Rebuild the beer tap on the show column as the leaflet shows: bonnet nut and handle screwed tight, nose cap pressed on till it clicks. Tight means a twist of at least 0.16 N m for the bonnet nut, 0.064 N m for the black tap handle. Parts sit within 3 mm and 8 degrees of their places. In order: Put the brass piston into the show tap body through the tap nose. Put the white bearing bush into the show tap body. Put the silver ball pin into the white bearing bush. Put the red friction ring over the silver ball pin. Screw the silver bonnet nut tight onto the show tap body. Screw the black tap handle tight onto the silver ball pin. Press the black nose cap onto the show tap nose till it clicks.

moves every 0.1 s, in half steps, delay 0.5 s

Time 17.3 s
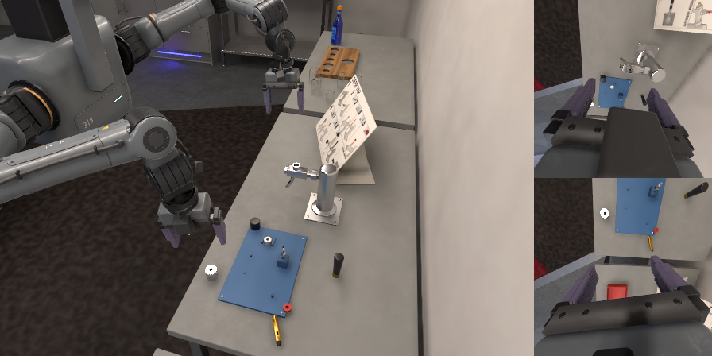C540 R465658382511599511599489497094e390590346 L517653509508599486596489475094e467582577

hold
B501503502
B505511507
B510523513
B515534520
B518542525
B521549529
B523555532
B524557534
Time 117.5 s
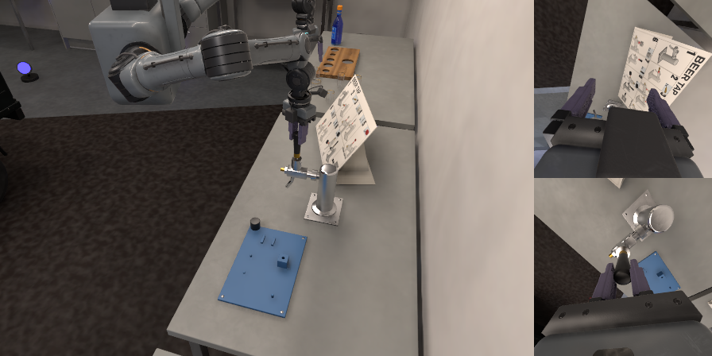C540 R527670494500600500561500421027e482578440 L544652605511599489599489501094e478582658

R500500500500616500500e499498502
R500500500500616500500
R500500500500616500500e503506499
R500500500500616500500e498492504
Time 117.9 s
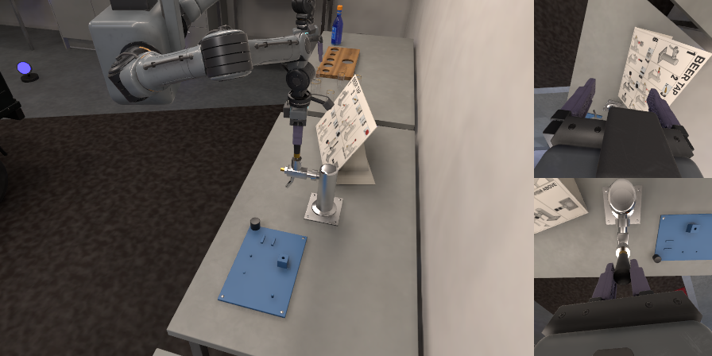C540 R527670494500600500476500403027e482578440 L544652605511599489599489501094e478582658

R500500500500616500500
R500500500500616500500e500500500
R500500500502616501500e499494502
R500500500502616501500
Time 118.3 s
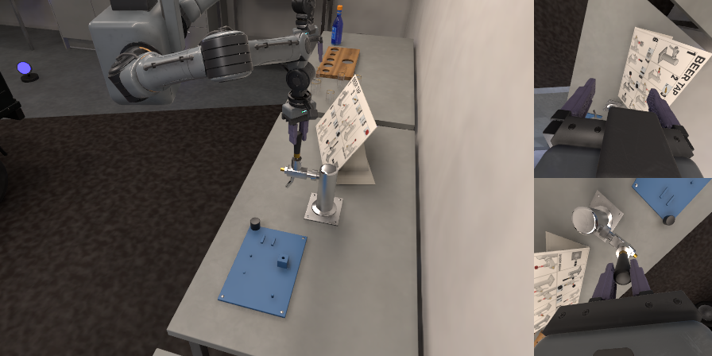C540 R527670494500600500414500448027e482579440 L544653605511599489599489501094e478582658

R500500500500616500500e499498502
R500500500500608500500
R500500500502566501500e500502500
hold
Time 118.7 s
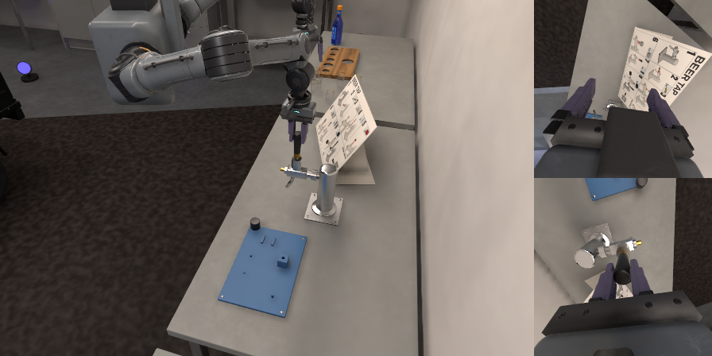C540 R527670494500600500411500545027e482578440 L544652605511599489599489501094e478582658

R500500500500502500500
hold
R499500502500500500515
R500500500500500500511
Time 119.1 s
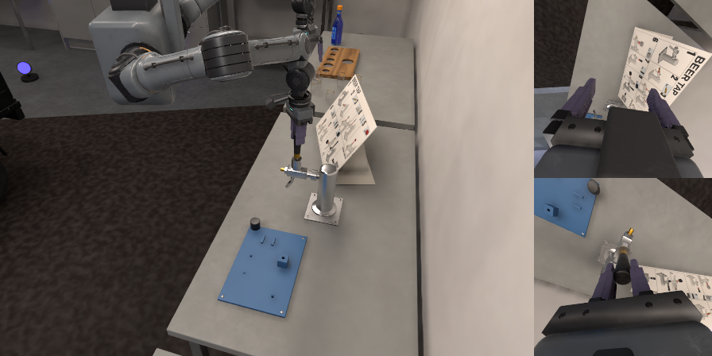C540 R527670494500600500472500596027e482579440 L544653605511599489599489501094e478582658

hold
R500500500
R500500500500492500500
R500500500500450500500
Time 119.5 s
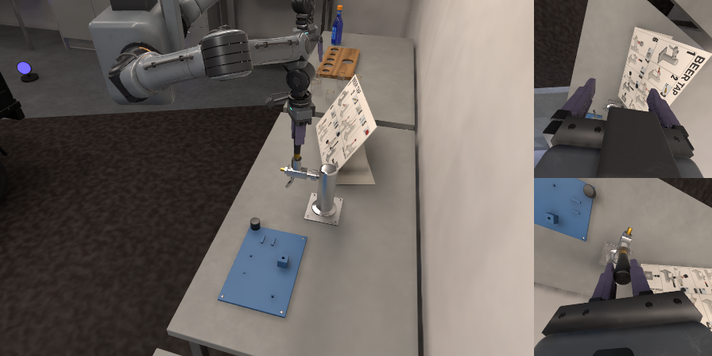C540 R527670494500600500475500597027e482578440 L544653605511599489599489501094e478582658

R500500500500406500500
R500500500500388500500e496478509
R500500500500386500500
R500500500500384500500e495478511
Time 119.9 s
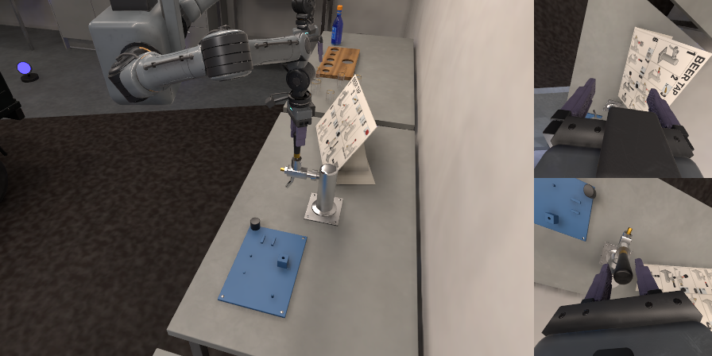C540 R527670494500600500475500597042e482578440 L544653605511599489599489501094e478582658

R498500499500384500500
R500498500500384500500e498492506
R500500500500384500500
R500500500500384500500e499498502
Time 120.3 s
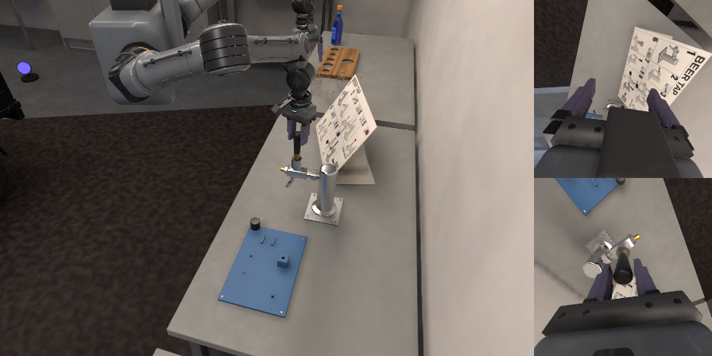C540 R527670494500600500418500557038e481576441 L544652605511599489599489501094e478582658

R500500500500386500500e501502498
R500500500500386500500
R500500500501384498500e501502498
R500500500501384498500
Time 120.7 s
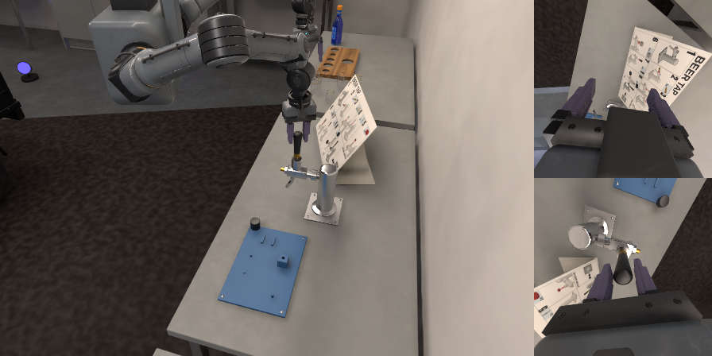C540 R527670494500600500404500471038e481572443 L544653605511599489599489501094e478582658

R500500500500384500500e501504498
R500500500500384500500
R500502500500384500500e500502500
R500500500500384500500
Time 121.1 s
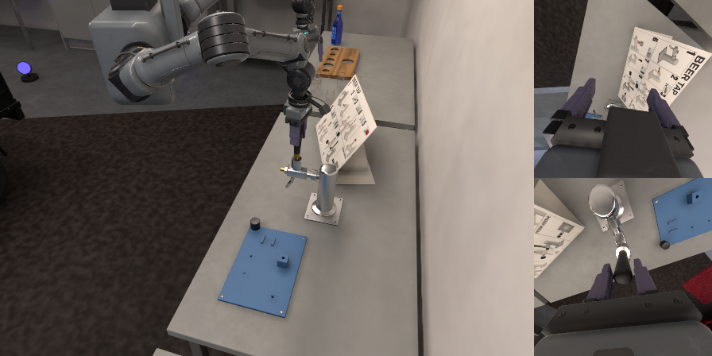C540 R527670494500600500462500407038e480571443 L544653605511599489599489501094e478582658

R500500500500384500500e500498500
R500498500500384500500e502504496
R500500500500384500500
R500500500500384500500e501504498
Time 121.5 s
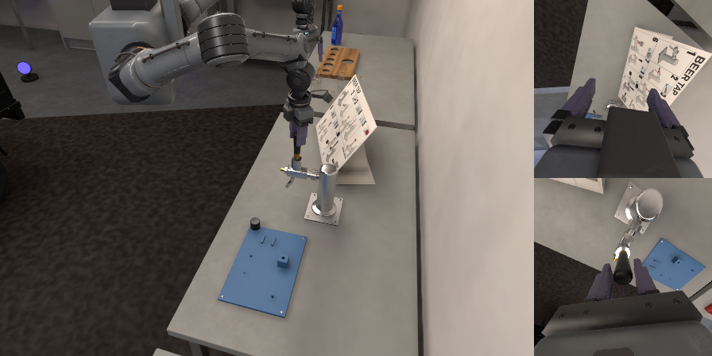C540 R527670494500600500549500413038e480572443 L544653605511599489599489501094e478582658

R500500500500386500500
R501500498500386500500
R500500500500392500462
R500500500500434500500
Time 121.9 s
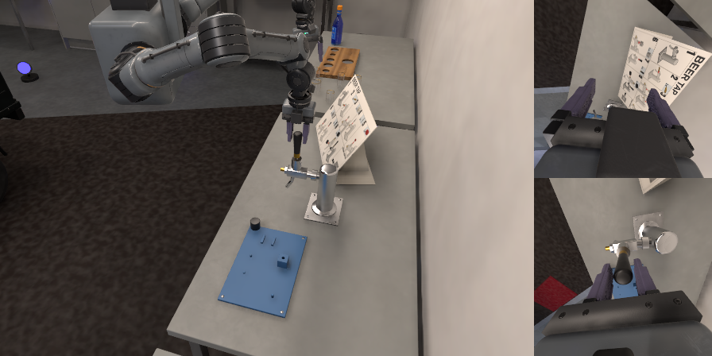C540 R527670494500600500599500484038e481572443 L544653605511599489599489501094e478582658

R500500500500478500500
hold
hold
hold
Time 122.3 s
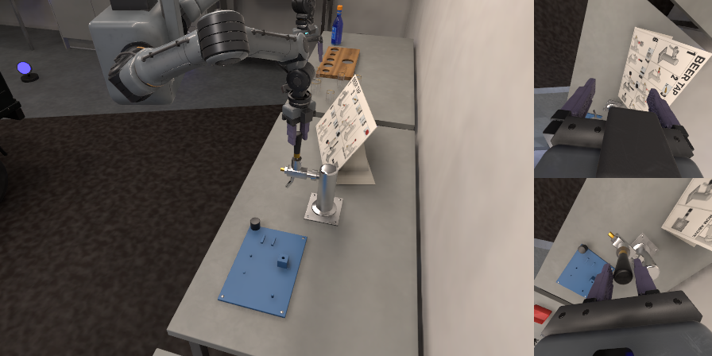C540 R527670494500600500581500558038e480571444 L544653605511599489599489501094e478582658

R500500500500508500500
R500500500500550500500
R500500500500594500500
R500500500500612500500e505518489
R500500500502616501500
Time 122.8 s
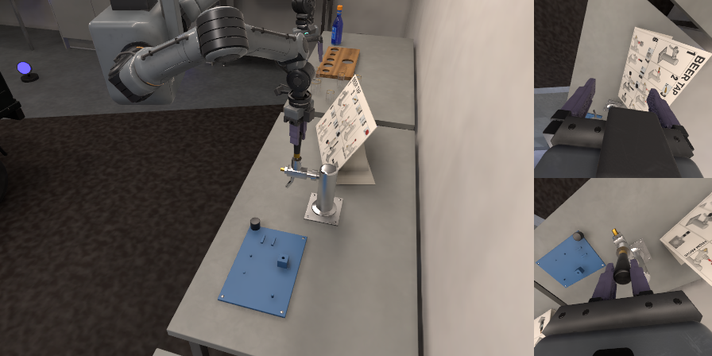C540 R527670494500600500561500580027e480569444 L544653605511599489599489501094e478582658

R500500500500616500500
R500500500500614500500
R500500500500616500500e502518490
R500500500500616500500
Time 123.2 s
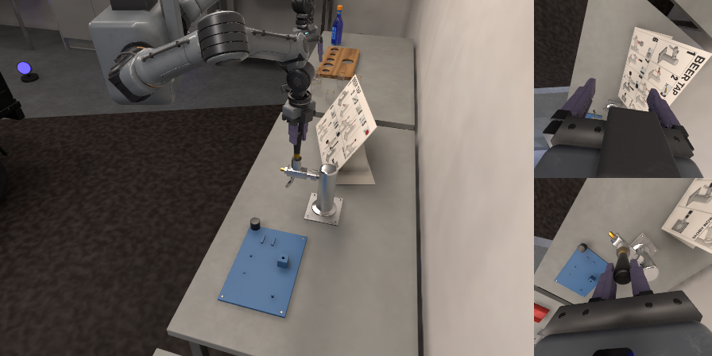C540 R527670494500600500586500551027e481571443 L544653605511599489599489501094e478582658

R500500500500616500500e501506498
R500500500500616500500e499496502
R500500500500616500500
R500500500500616500500e502502501
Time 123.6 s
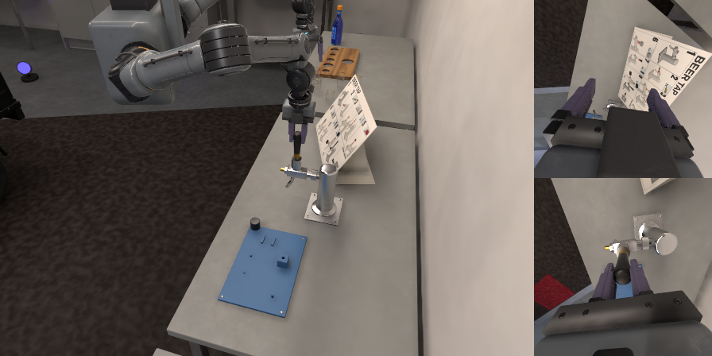C540 R527670494500600500594500466027e482576441 L544653605511599489599489501094e478582658

R500500500500616500500e500494504
R500500500500616500500
R500500500500616500500e500498504
R500500500499616502500
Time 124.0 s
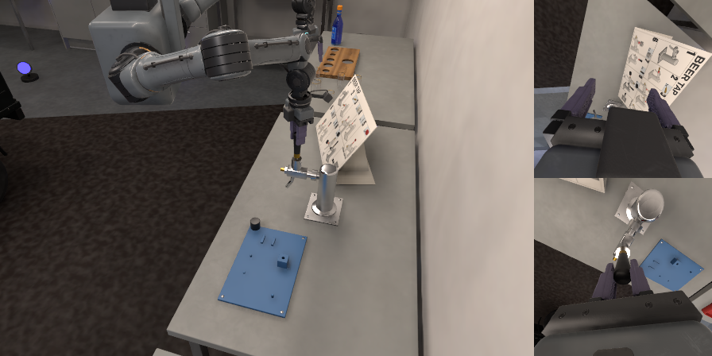C540 R527670494500600500531500405027e482578440 L544653605511599489599489501094e478582658

R500500500499614502500e501498503
R500500500500616500500e498492504
R500500500500616500500
R500500500500616500500e502502501
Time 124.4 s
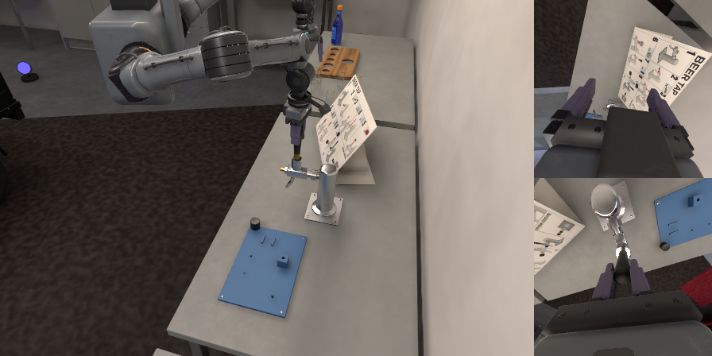C540 R527670494500600500445501416027e482579439 L544653605511599489599489501094e478582658

R500500500500616500500e499494502
R500500500500616500500
R500500500500616500500e499498502
R500500500502608501500e498492504
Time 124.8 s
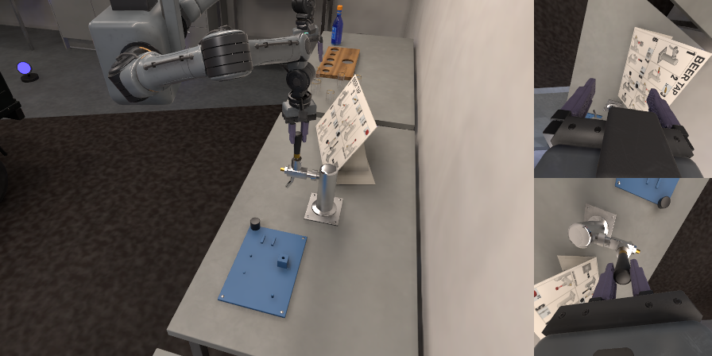C540 R527670494500600500400500491027e482578440 L544653605511599489599489501094e478582658

R500500500502566501500
R500500500500522500500
hold
hold
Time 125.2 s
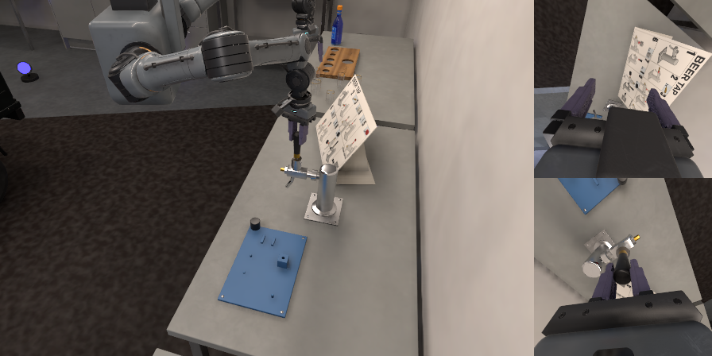C540 R527670494500600500431500572027e482579439 L544653605511599489599489501094e478582658

R500500500500498500515
R500500500500500500511
hold
hold
